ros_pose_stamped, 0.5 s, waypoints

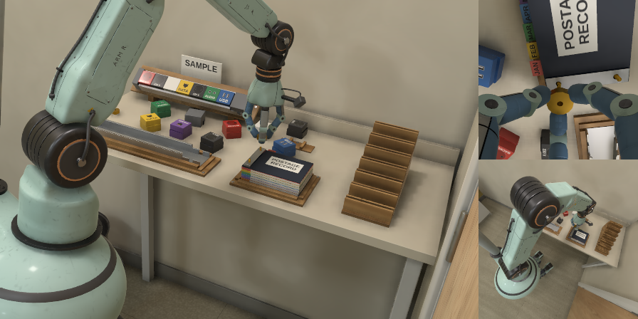R 466 -41 100, 1 0 -100, -95 32 -1, 19, tips 0 -17 146, 17 10 146, -14 8 146. Base. Camera -449 -803 698, 64 59 -49, 70 -71 7
pose: {position: {x: 0.4661, y: -0.0409, z: 0.1003}, orientation: {x: -0.584, y: 0.812, z: -0.001, w: 0.004}}
gripper: {position: 0.0190}
thumb: {thumb_x: 0.0000, thumb_y: -0.0166, thumb_z: 0.1464}
index: {index_x: 0.0167, index_y: 0.0096, index_z: 0.1465}
middle: {middle_x: -0.0144, middle_y: 0.0084, middle_z: 0.1458}
base: {forward: 0.0000, left: 0.0000, turn_left: 0.000}

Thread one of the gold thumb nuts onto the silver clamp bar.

pose: {position: {x: 0.4666, y: -0.0400, z: 0.0913}, orientation: {x: -0.587, y: 0.810, z: -0.002, w: 0.003}}
gripper: {position: 0.0040}
thumb: {thumb_x: 0.0000, thumb_y: -0.0064, thumb_z: 0.1419}
index: {index_x: 0.0025, index_y: 0.0006, index_z: 0.1384}
middle: {middle_x: -0.0024, middle_y: 0.0019, middle_z: 0.1397}
base: {forward: -0.0001, left: 0.0000, turn_left: 0.000}
